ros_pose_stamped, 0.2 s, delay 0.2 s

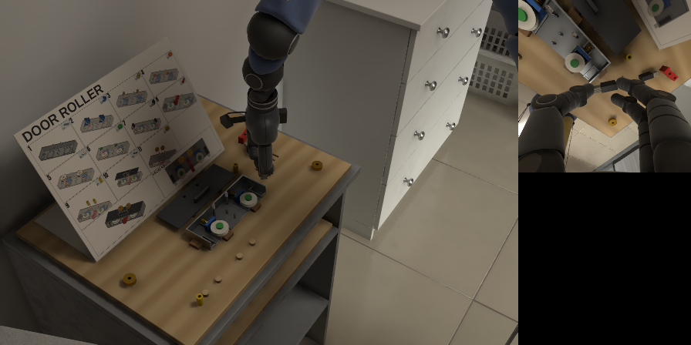R 334 -735 92, -7 -10 -99, -50 -86 12, 31, tips 0 -28 176, 15 28 179, -15 22 177. Base. Camera 956 56 1023, -44 -57 -69, -79 61 0
pose: {position: {x: 0.3337, y: -0.7351, z: 0.0921}, orientation: {x: 0.963, y: -0.263, z: -0.022, w: 0.057}}
gripper: {position: 0.0310}
thumb: {thumb_x: 0.0000, thumb_y: -0.0283, thumb_z: 0.1764}
index: {index_x: 0.0152, index_y: 0.0282, index_z: 0.1787}
middle: {middle_x: -0.0152, middle_y: 0.0222, middle_z: 0.1774}
base: {forward: 0.0000, left: 0.0000, turn_left: 0.000}

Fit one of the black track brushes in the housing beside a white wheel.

pose: {position: {x: 0.3509, y: -0.7167, z: 0.0734}, orientation: {x: 0.997, y: -0.003, z: -0.047, w: 0.061}}
gripper: {position: 0.0163}
thumb: {thumb_x: 0.0000, thumb_y: -0.0247, thumb_z: 0.1756}
index: {index_x: 0.0152, index_y: 0.0215, index_z: 0.1773}
middle: {middle_x: -0.0152, middle_y: 0.0221, middle_z: 0.1775}
base: {forward: 0.0001, left: 0.0000, turn_left: 0.000}
